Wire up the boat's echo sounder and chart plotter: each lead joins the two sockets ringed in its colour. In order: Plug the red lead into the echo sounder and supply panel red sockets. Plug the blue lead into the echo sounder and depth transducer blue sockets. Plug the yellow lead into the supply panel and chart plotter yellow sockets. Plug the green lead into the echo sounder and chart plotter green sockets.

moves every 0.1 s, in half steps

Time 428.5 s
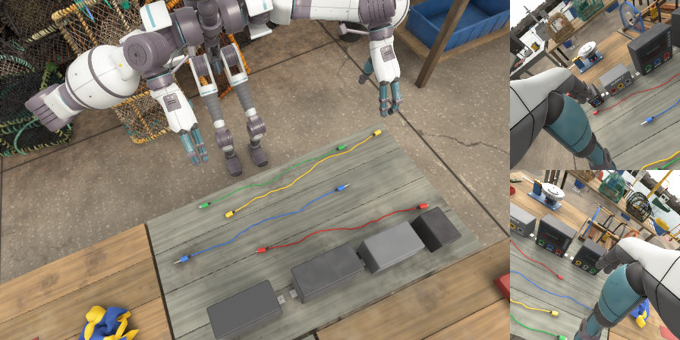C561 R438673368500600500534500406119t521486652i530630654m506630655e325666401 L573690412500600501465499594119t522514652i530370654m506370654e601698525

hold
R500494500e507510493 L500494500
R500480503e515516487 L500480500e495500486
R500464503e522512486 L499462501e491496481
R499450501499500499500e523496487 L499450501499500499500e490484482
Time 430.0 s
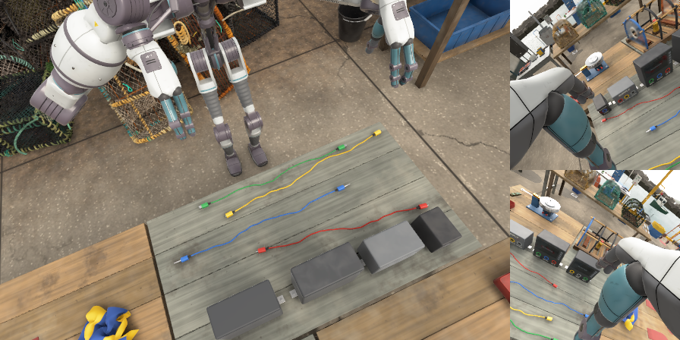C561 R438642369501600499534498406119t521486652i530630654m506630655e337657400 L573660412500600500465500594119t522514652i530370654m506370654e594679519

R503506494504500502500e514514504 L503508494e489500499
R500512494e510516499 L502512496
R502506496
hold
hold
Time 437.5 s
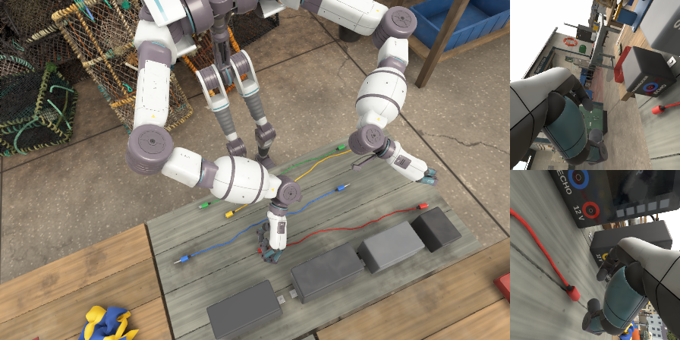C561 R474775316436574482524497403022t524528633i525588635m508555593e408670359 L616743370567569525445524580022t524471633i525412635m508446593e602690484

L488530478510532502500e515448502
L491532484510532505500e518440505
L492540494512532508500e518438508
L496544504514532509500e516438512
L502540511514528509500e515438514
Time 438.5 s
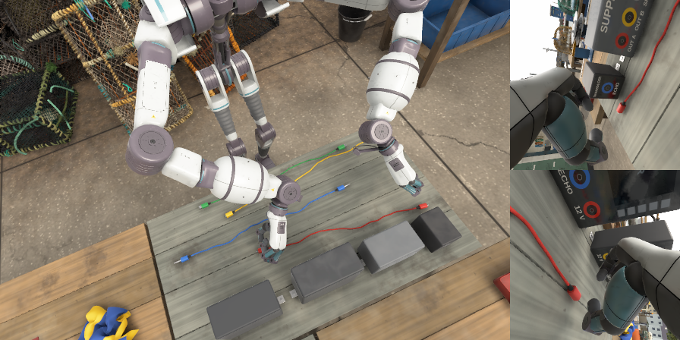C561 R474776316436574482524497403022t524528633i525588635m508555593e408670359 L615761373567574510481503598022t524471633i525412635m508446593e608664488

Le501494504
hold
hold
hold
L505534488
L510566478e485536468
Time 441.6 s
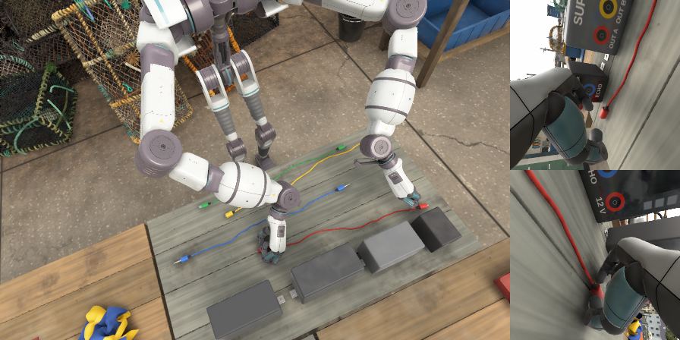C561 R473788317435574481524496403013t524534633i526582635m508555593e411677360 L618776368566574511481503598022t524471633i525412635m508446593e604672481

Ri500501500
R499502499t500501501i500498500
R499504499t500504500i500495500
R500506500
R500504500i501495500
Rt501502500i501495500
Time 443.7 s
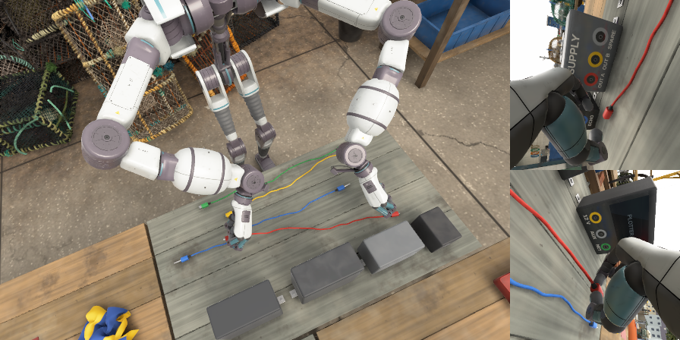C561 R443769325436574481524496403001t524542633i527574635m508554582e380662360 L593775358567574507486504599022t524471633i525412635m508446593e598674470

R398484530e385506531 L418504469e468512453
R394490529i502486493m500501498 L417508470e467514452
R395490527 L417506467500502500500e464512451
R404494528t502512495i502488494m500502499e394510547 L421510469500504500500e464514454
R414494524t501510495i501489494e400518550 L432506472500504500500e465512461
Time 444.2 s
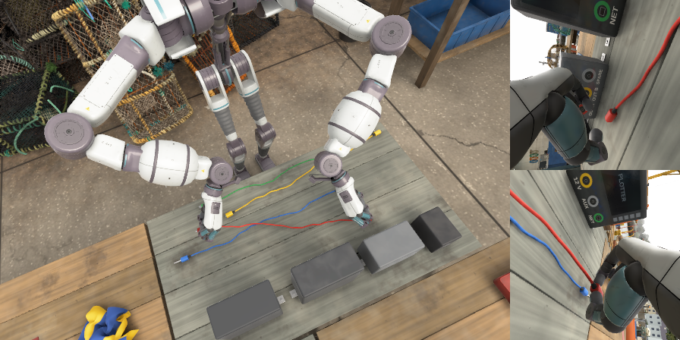C561 R417766333436574481524496403002t524542633i527573636m508556579e352663370 L572777350567574505488504599022t524471633i525412635m508446593e590677457

R431498519t501509496i501491495 L449506479e472510469
R450498513t501508497i501492496 L463506485
R475500509t501506498i501494497 L482504492
hold
hold
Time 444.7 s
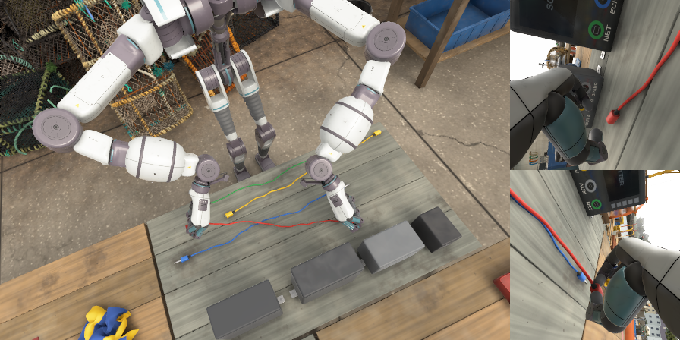C561 R408766335436574481524496403003t524541633i527573636m508556579e340664376 L566777347567574505489503599022t524471633i525412635m508446593e585679452

hold
hold
hold
hold
L499498501
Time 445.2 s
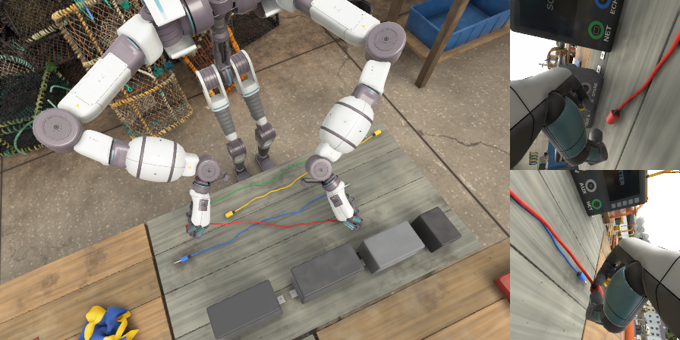C561 R408766335435574481524496403003t524541633i527573636m508556579e340664376 L566778347567575505489503599022t524471633i525412635m508446593e585679452

hold
hold
hold
L503516494500506500500t500498500i500501501
L505530488500510500500t500495500i500505501
L505546488500512500500
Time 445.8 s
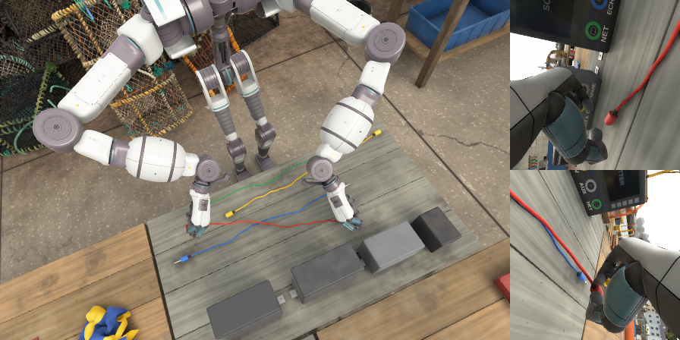C561 R408766335435574481524496403003t524541633i527573636m508556579e340664376 L566780346567574503492503600020t524470633i525413636m508446593e585680453

L502548490500510500500t500499499i500501499e492522497
L503544494t501496498i501505497m500500498e490518495
L500530497t500501500i500501500m501500500
L500516500t500501500i500502500
Lt500496499i501506499m500500498
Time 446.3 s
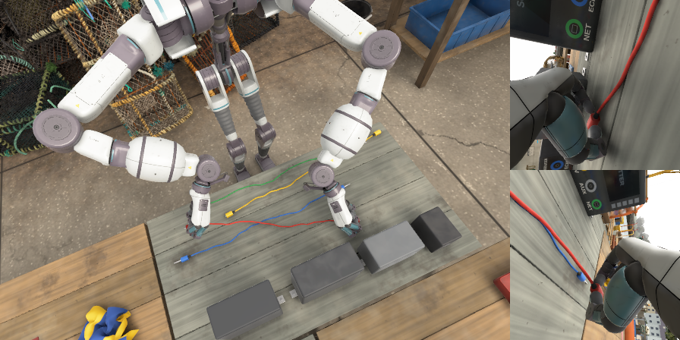C561 R409766335435574481524496403003t524541633i527573636m508556579e340664376 L566789345567574500497503600014t524466632i526418635m509446592e583685452

Lt500501501i500501500m499500500
Lt500497500i500503500m500500498
Lt501498500m500500496
Li500500499
Lt501496499i501504499m500500496
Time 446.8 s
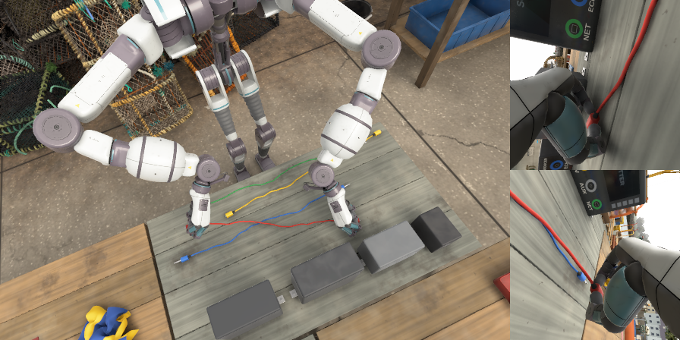C561 R409766335435574481524496403003t524541633i527573636m508556579e340664376 L567789345567574500497503600009t524463632i526421634m509446588e583685452

L500504500t501492498i502508497m500500496
Lt501489496i502511496m500500496
Lt501490497i501510497m500500496
L500502500500502500500t501490497i501510497m500500496
hold
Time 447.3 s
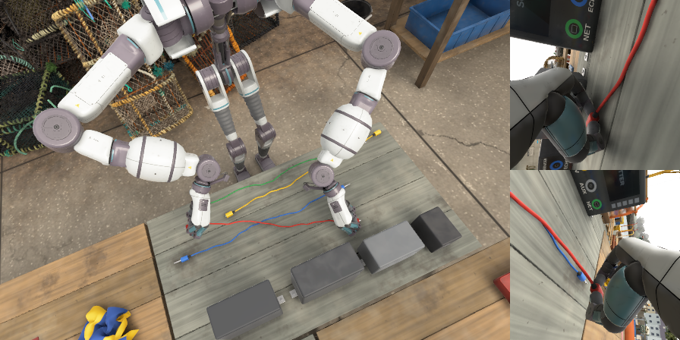C561 R408766335435574481524496403003t524541633i527573636m508556579e340664376 L566789345567575499497504600002t524459632i527426634m509446582e583685452

Lt501488495i502511495m500499497
Li502512495
Lm500499498
hold
R503500500500492500500 L503502500
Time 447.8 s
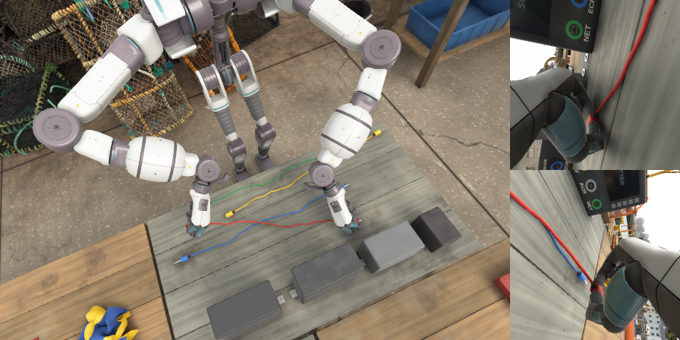C561 R408766335435574481524496403003t524541633i527573636m508556579e340665376 L566789345567575499498504600003t524458632i527426634m509445579e583685452

R508500500500478500500e469510520 L503494500
R523498501500462500500 L507482502500508500500
R541496501500450500500i501493496 L510470505499524499500t502489495i502511495
R567492496499444499500t502508497i502492496 L517464509499536499500t502491496i502509496e545456543
R591494493500442500500t502510496i502490495e494508505 L524466511500542500500t501493497i501508496e548452551
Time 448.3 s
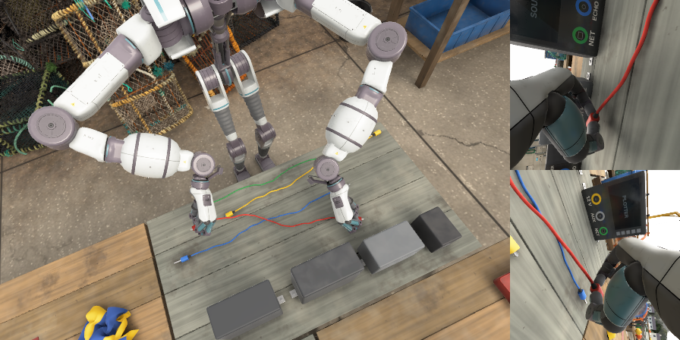C561 R417765334445574461554497416003t524541633i527573636m508556579e334665380 L568784345567574489512504599003t524458632i527426635m509445578e589680457

R611494489501442499500t502511495i502489494 L529466509501544501500t501491496i501509495e548452553
R623496484501442499500t502512494i502488493 L531470507501544501500t502490496i502510495e547456555
R633492477500442497500t502514494i503487493 L532470506501542501500t502488495i502511494
R637494476500444497500 L534468505500540500500i502512494
R637494473500446497500e560490465 L534470505500540500500t502486494i503513494
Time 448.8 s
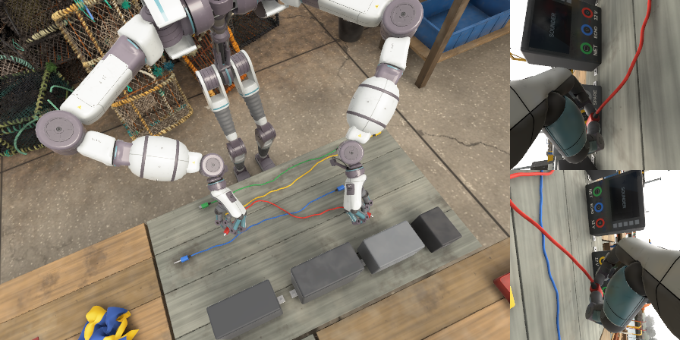C561 R448764329469574440587497451002t525542633i528573636m508556579e343666375 L575776346559574466546503588003t524458633i527426635m509445578e599669470

R635496470501446499500t502513494i501486492e567486464 L534472505501540501500
R635496464501446499500e570482464 L535474503501540501500
R634500460501446499500e574484466 L535478500501540501500
R628500454500444497500e578482467 L536482498501542501500
R623500448500442497500e582478469 L534480493501542501500
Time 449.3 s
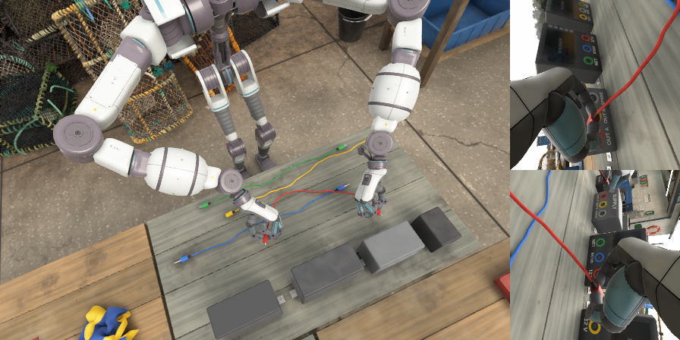C561 R483763319499574433600498495003t525542633i527573636m508556579e362662365 L583769345543574448574503567002t524458633i529426635m509445578e604662478

R608504446501442499500 L532488490501542501500
R588506445501444499500 L526492487500540500500
R562504447501454499500 L522496488500534500500
R539506454501468499500 L513498488500524500500
R523504469501482499500 L508498490500512500500
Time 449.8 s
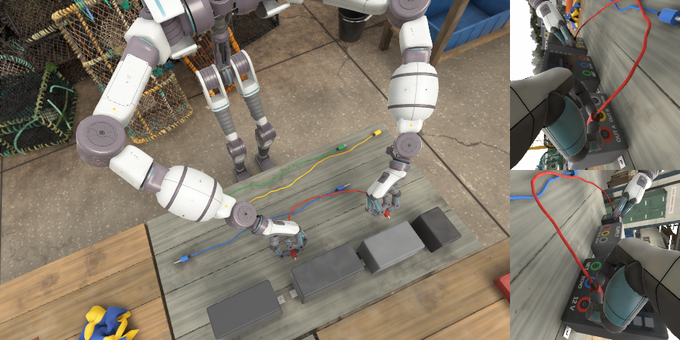C561 R504765307526574438593497536003t525542633i527573636m508556579e380658360 L588767342525574438591503541002t524458633i529426635m509445578e604663477

R508502485 Lt502491496i500510494
R503500497t501512495i502488494 Lt502495498i499506497
Rt501507497i502492496
Rt501506498i501493497
hold
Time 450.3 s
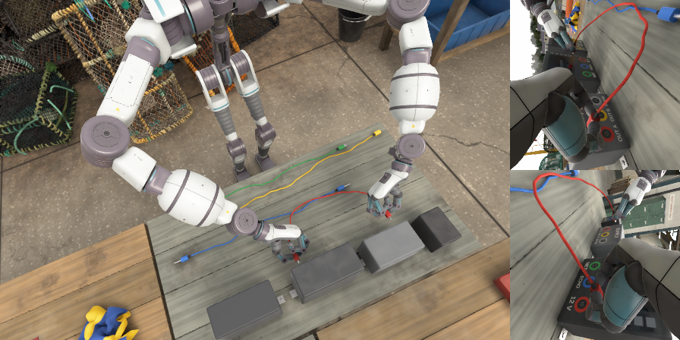C561 R505765305529574439592497539003t525542633i527573636m508556579e382659360 L589767342524574437592503539003t525458633i527426635m509445578e604663477

hold
R499512499 L501512499500500503500
R499522496 L502522496
R499538496501500499500 L503536494501500504500
R502540493503500497500 L505538488501502504500
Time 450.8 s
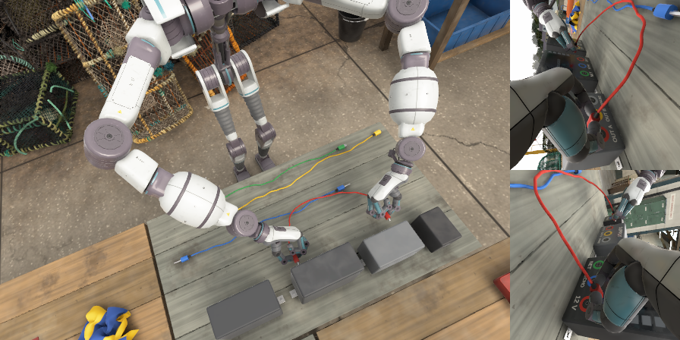C561 R505769304529574440592496539003t525541633i527573636m508556579e382663360 L589771341523575437592505539003t525458633i527426635m509445578e603667476

R501542489504500496500 L506540489501500504500
R502534487 L505534488501500504500
R504522486501500499500 L508522488501500504500
R506512489501500499500 L506512486500500503500
R505506490 L505506488
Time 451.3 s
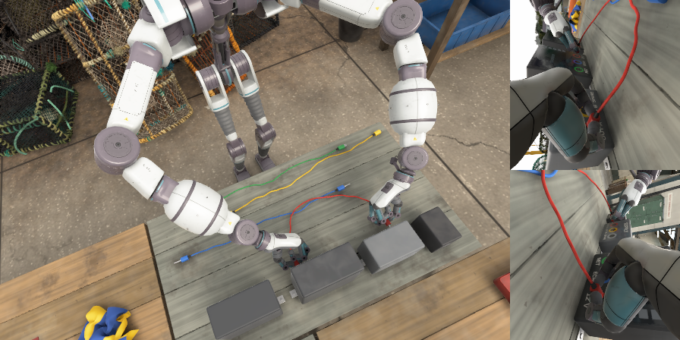C561 R506777301530575442592494539003t525541633i527573636m508556579e384671360 L591778338520576438592508539003t525459633i527426635m509445578e600674472

R503504492 L502502490
R505498490 L505498490
R505500490 L505500490
R505500490 L505500490
R505500490 L505500490
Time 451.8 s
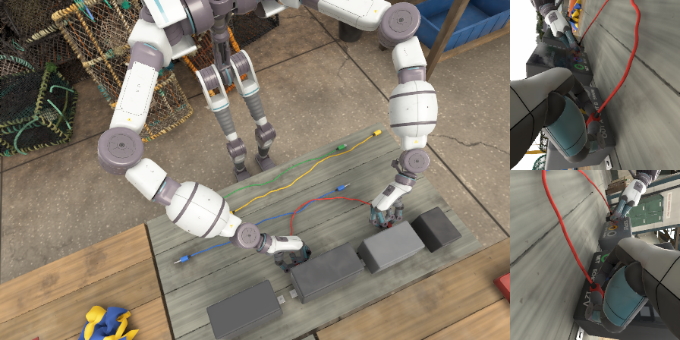C561 R507777299530576442592493539003t525541633i527573636m508556579e386671360 L591779335520576438592508539003t525459633i527426635m509445578e598675470

Rt500507497i501492496 Li501507497
R502500493t500509496i502491495 Lt500492497i501508496
Rt500510495i502490494 Lt500491496i501509495
Rt500512495i502489494 Lt500489496i502511495
Rt501516493i503485492 L503502494t501485494i503514493m500500501
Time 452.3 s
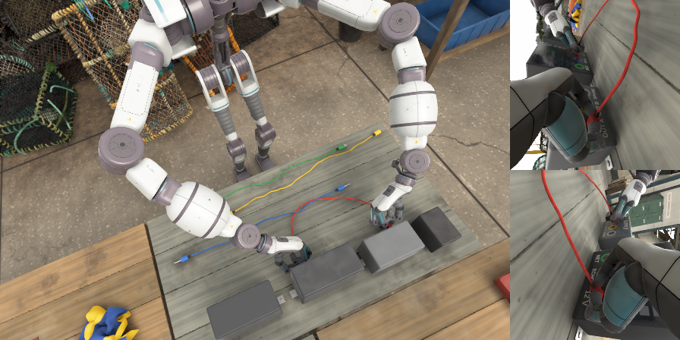C561 R507777299530576442592493539003t526541633i527573635m508556579e387671360 L592779335520576438592508539003t526459633i527426635m509445578e598676469

R502502493t502524487i505478486m500500501 Lt502477488i504521487
Rt502526485i505476484 L505502493t503474486i505524485
R503504489i505475484 L505504490i504525484
R505504488t502527485m500500499 L505504488
R505504485 L506506486t502474485m500500499
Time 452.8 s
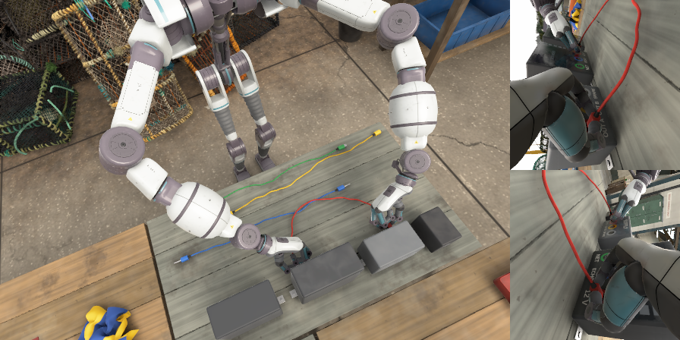C561 R507777298530575442592493539003t526542633i527573635m508556579e387672360 L592778335520576438592508539002t526458633i527426635m509445579e598676469

R505504485 L509506486
R505506485 L508506488
hold
R503504489 L506506492
R502502493 L503504494
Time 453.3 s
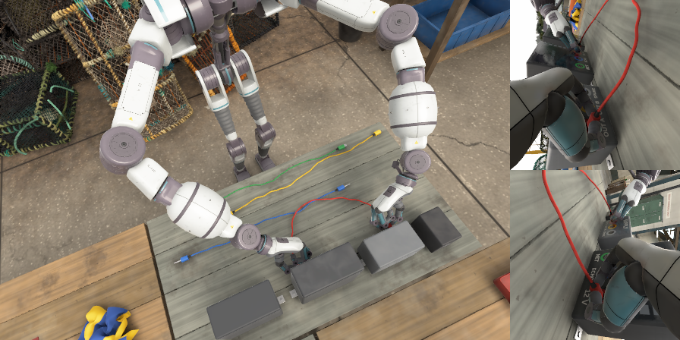C561 R507777298530575442592493539003t526542633i527573635m508556578e388672360 L592778334520576438592508539002t527458633i527426635m509445578e597676468

hold
L503504494
hold
hold
R502504496t501514494i502486493 L503504497t500486493i502514493
R500504497t501500500i500499500 L501504499t501500500i500501500
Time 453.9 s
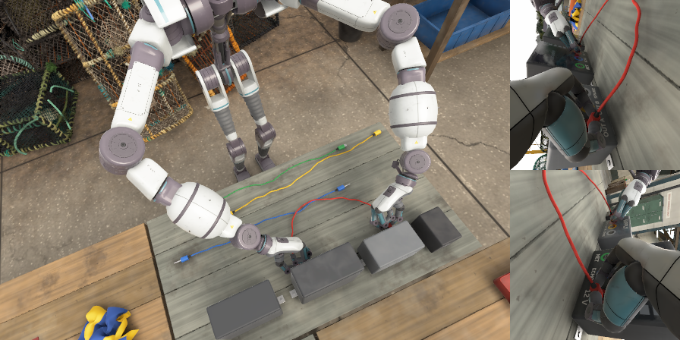C561 R507777298530575442592493539003t525542633i527573636m508556578e387672360 L592778335520576438592508539002t526458633i527426635m509445578e598676469

Rt500499500i500501500 Lt500501500i500499500
L503504497
Rt500499500i500501500 Lt500501500i500499500
R500500500t500499500i500501500 L500502503t500501500i500499500
R495502512499500501500t500496500i500503500 L495504512500500497500t500503500i500498500
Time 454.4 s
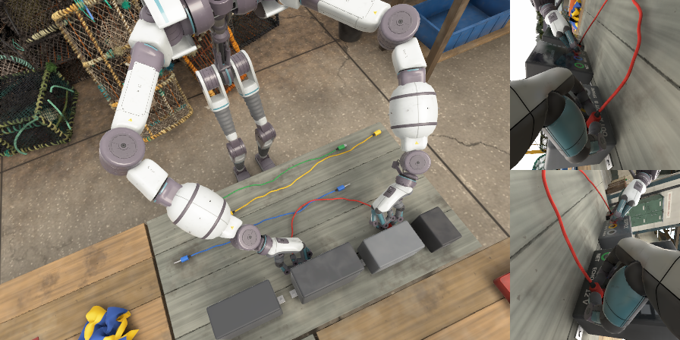C561 R507778298530576442592493539006t526540633i527576636m508556578e387672360 L592779335520576438592508539006t527460633i527424635m509445578e598676469

R492506524497500503500 L490508525500500494500t500503500i500498500
R490508531496500504500t500498500i500503500m500500502 L487510530499500493500t500502500i500498500
R490506528494500503500t499501500m500499507 L489508529497500494500m500501502
R495504518m500498509 L493504517t499499500m500501507
Ri500500499m500498509 L497502506t498499500i499500500m500501510
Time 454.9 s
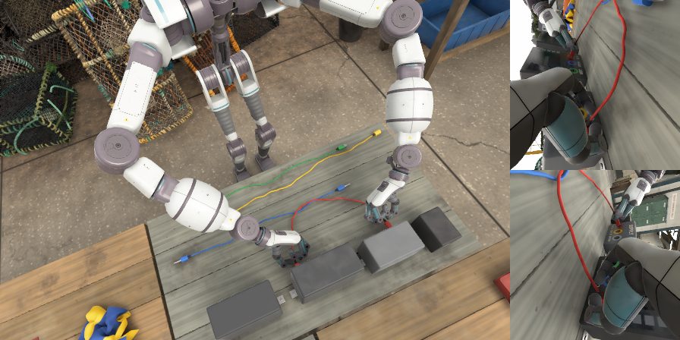C561 R505779304529574439592497539008t525538633i527579636m508554586e383672361 L589781341523574437592504539008t526462633i527422635m509446583e601675474

Rm500500507 Lm500501509
Rm500500505 Lm500500507
Lm500500505
Rm500500502 Lm500499503
hold
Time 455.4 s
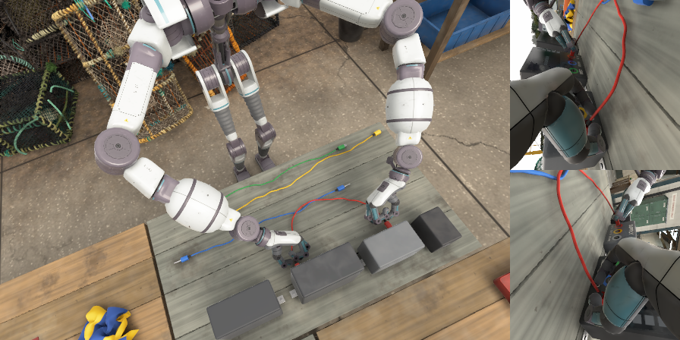C561 R505779304529574439592497539008t525538633i527579635m508554593e383672361 L590781340523574437592504539007t525462633i526422635m509446592e601675474

L501500501
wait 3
R499500501t500503500i500497501 L497498500t499497500i500503500
Rt499505500i500495501 L493496498t500495500i501505500
Ri500495500
R499500499i500494500 Lt500496500i501505500
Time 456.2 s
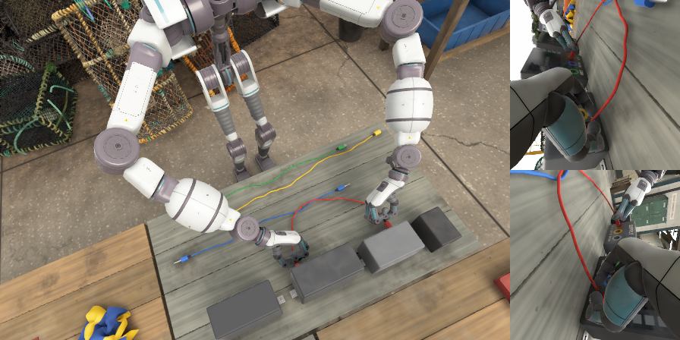C561 R505779304529574439592497539002t524542633i527574636m508554593e383672361 L589780340523574437592504539002t524458633i527426635m509446593e601675474

Rt500503500i501494500 Lt500497500i501505500
R500500500 Li500505500
Rt500504500i501494500 L501500499t500497500i500505500
R502498496t500504500i500494499 L502500496t500496500i500505500
R502498493t500504500 L505496493t500496500i501505500
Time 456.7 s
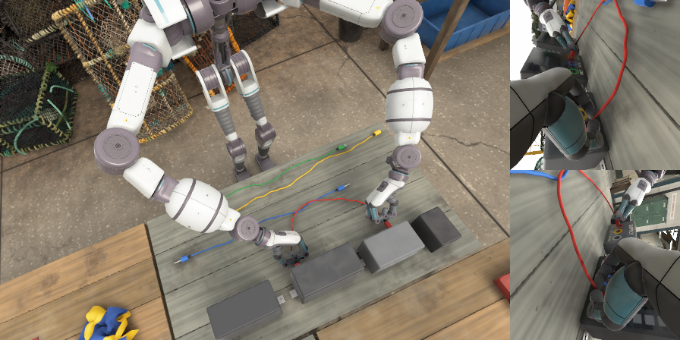C561 R505779304529574439592497539000t524545634i527568637m508554593e383672361 L589781340523574437592504539000t525455634i527432636m509446593e601675474

R503496489t500501499i500498499 L508494490t499501499i500502499
R504498483t501511494i502489493m500500498 L511496485t501490494i502510494m500500498
R507500478t503520488i505480487m500499496 L511500479t502480489i504518488m500501496
R507504472t504527484i506475482 L513504475t503472484i505524483
R510504469t503525485i505476484m500500496 L514504471t503473485m500500496
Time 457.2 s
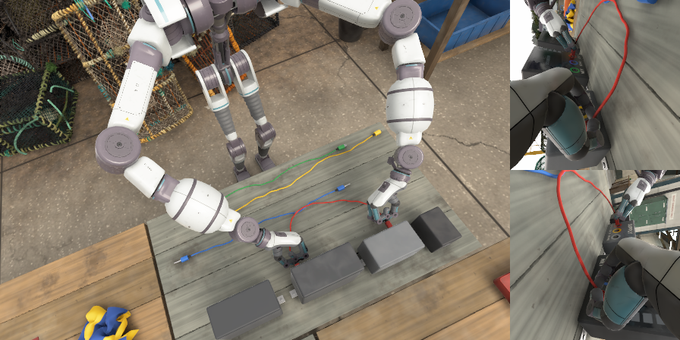C561 R506778302529574439592496539000t526547631i528565634m509553590e384672360 L590780339523574437592504539000t526453632i528434634m509446589e600676473

R510506467m500500496 L516504467i505523485m500500496
R510506467m500500496 L513506467m500500496
R509504468m500500496 L517504471m500500496
Rt502524487m500500496 L517504474m500500496
R504502478m500500496 L512504484m500500496
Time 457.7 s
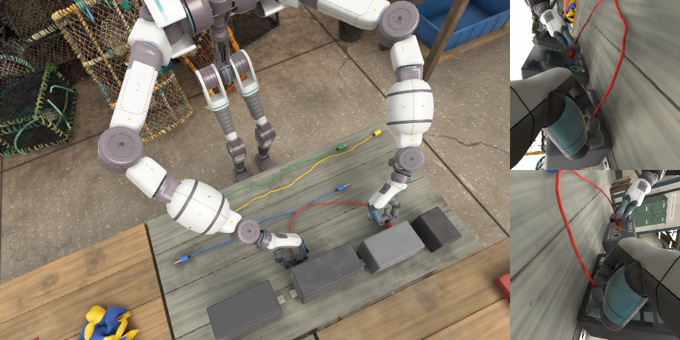C561 R506779301529574439592496539000t526548631i529565633m509554583e386673360 L590780338523574437592504539000t526453631i528434633m509446583e599677471

R502500487 L508502490
R499500493m500501497 L504502496m500499497
R499500496 L503500500
R499500496 Lm500498498
Rm500501499 L504502496
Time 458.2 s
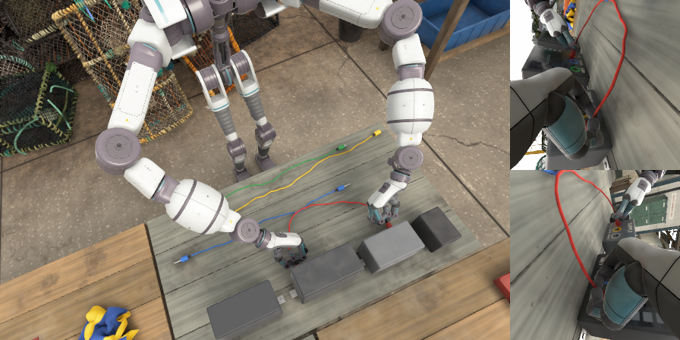C561 R506779302529574439592496539000t526548632i528565634m509555579e384672360 L590780338523574437592504539000t526453632i528434634m509445579e600675473

Li505524484
hold
Ri505478485 Lt503475486i505524485
Rt501515492i503487491m500500503 Lt502484491i503515491m500501503
R502498493t499498499i499505498m500500507 L504500496t500501498i500497498m500502509
R502496493t499486502i498518501m500499512 L504498496t499513501i498484501m500501508
R500490497t498483502i497519501 L501492499t499516501i498482501m500502510
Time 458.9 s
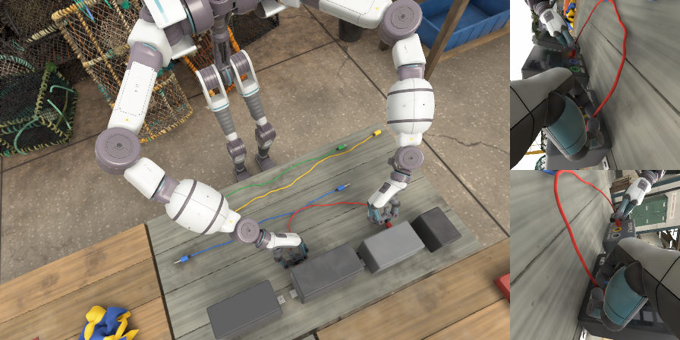C561 R506779302529574439592497539000t525545631i527571633m509555586e384672360 L590780339523574437592504539000t525455631i528429633m509446586e600675473

R495466510t499483503i498517502 L495466510t498516503i497483502m500500507
R485440525500504500500t499493501i499506501m500500503 L486442526500496500500t499506501i499494501
R471432534500520500500t500499500i500500501 L478430539499480499500i499500500
R458448540501540501500t500502499i500498500 L469448547500460500500i500502500
R444468542501550501500 L462468550500448500500
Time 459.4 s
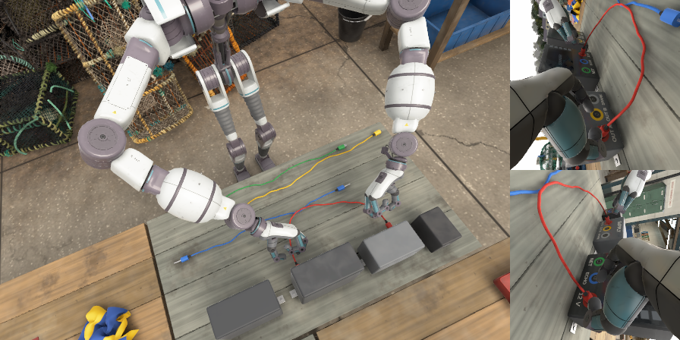C561 R500767307520574436596497526017t524532634i525585636m509554593e376662361 L587768345532574441586504552017t524468633i525415635m509446593e605663480

R429474535499554501500e437496517 L462476550500446500500
R408486529499554501500e431506522 L459486553501446499500t501499500
R391492526500554500500e426512526 L456492553501446499500
R379496518500552500500e422512530 L453498553500448500500
R371502512499548501500e426512532 L455504552500452500500
